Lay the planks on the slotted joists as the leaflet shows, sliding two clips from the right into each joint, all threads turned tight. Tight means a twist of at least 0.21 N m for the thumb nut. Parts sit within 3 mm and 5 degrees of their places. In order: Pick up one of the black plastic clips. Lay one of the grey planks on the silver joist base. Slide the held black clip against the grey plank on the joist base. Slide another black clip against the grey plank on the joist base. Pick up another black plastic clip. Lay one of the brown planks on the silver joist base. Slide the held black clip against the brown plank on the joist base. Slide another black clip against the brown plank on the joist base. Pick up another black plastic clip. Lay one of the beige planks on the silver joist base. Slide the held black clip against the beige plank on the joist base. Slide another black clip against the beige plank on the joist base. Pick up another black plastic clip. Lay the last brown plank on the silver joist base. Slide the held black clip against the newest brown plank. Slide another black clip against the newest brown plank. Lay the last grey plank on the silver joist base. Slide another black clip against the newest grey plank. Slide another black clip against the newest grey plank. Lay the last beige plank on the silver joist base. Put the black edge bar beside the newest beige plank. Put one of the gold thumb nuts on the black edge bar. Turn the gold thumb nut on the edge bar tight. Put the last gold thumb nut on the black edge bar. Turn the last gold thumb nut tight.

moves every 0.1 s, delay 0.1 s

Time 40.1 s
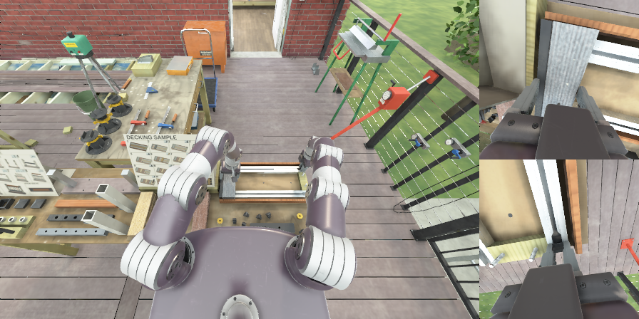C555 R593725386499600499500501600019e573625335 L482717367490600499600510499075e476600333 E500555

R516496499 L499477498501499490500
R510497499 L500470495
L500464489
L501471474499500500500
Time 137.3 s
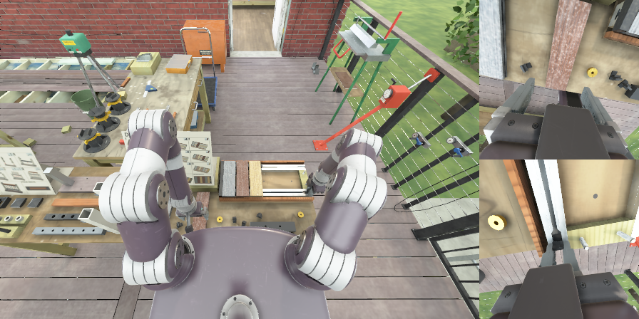C555 R592720347500600500499500600019e580597325 L448703308500600500600500502094e447577323 E500555

R480501499
R469500499
R461499499
R456498499
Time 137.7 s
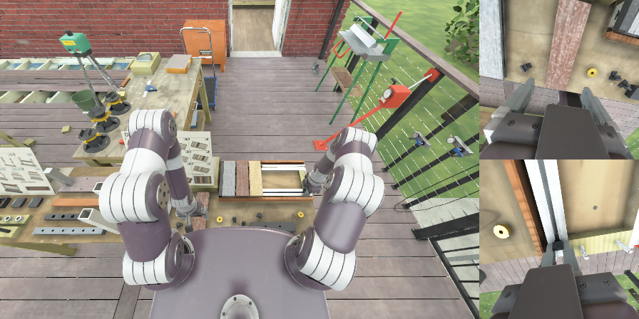C555 R583720347501600500499500600019e572596328 L448703308500600500600500502094e447577323 E500555

R454498499
R453499499
R452499499
R452499499500500501500
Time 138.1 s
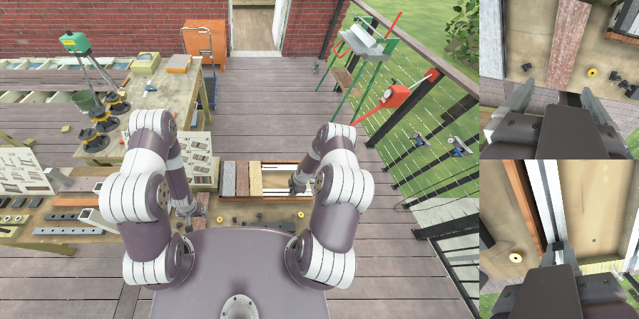C555 R565720347501600500500500600019e558594330 L448703308500600500600500502094e447577323 E500555

R453499500
R453499500
R454499500
R459499499
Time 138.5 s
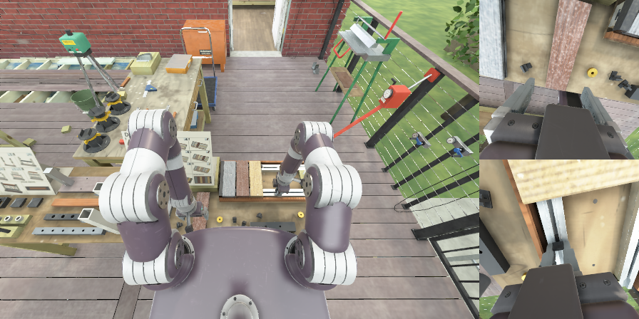C555 R546720347501600500500500600019e543594331 L448703308500600500600500502094e447577323 E500555

R466499499
R475499499
R484499500500500501510
R492499499500500501509
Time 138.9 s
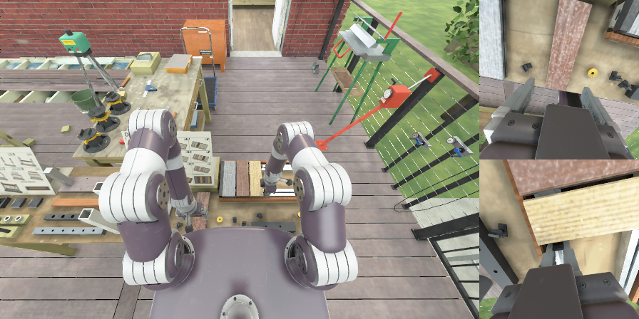C555 R533720347501600500499500600019e535594331 L448703308500600500600500502094e448577322 E500555

hold
hold
hold
hold
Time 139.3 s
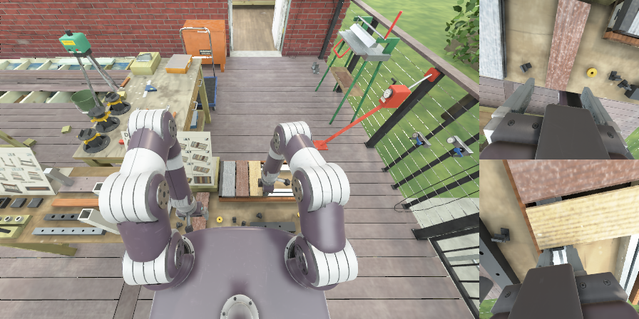C555 R532720347500600500500500600028e534594331 L448703308500600500600500502094e447577322 E500555

R500494499
R502488499500500500518
R502478497
R501473492500502500500
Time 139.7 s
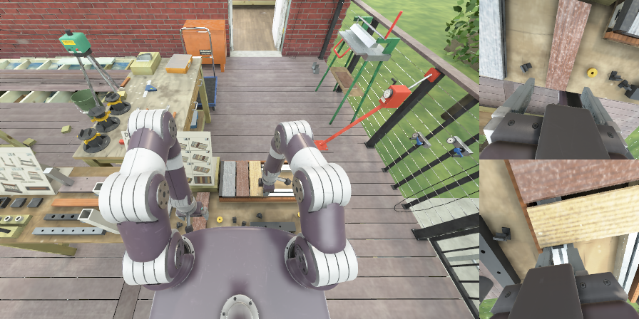C555 R533717347500600500500500600046e535590329 L448703308500600500600500502094e447577322 E500555

R497480480500506500500
R493491466500511500500
R489499455500515500500
R488501450499517500500
